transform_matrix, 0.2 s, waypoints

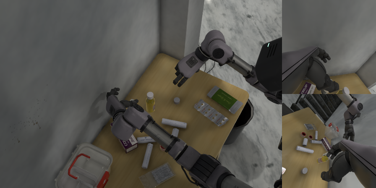R 536 -291 202, 31 -4 -95, 33 94 7, 50, tips 15 14 124, 23 79 126, 5 80 125, -11 40 66, -27 37 59. L 702 -87 245, -7 -80 -59, -100 9 0, 76, tips 15 -1 124, 25 -92 125, 5 -92 125, -11 -40 66, -27 -37 60. Base. Camera 231 619 1600, 26 -46 -85, -90 -44 -4
right matrix: -0.891 0.334 0.306 0.536 0.340 0.940 -0.038 -0.291 -0.301 0.070 -0.951 0.202; gripper: 0.050; thumb: 0.015 0.014 0.124; index: 0.023 0.079 0.126; middle: 0.005 0.080 0.125; ring: -0.011 0.040 0.066; little: -0.027 0.037 0.059
left matrix: -0.049 -0.996 -0.069 0.702 -0.592 0.085 -0.802 -0.087 0.805 0.002 -0.594 0.245; gripper: 0.076; thumb: 0.015 -0.001 0.124; index: 0.025 -0.092 0.125; middle: 0.005 -0.092 0.125; ring: -0.011 -0.040 0.066; little: -0.027 -0.037 0.060
base: 0.000 0.000 0.000

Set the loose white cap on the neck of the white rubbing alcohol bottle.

right matrix: -0.891 0.335 0.307 0.536 0.340 0.940 -0.038 -0.291 -0.301 0.070 -0.951 0.181
left matrix: -0.049 -0.996 -0.069 0.702 -0.592 0.085 -0.802 -0.087 0.805 0.001 -0.594 0.225; gripper: 0.075; index: 0.025 -0.093 0.125; ring: -0.011 -0.040 0.065
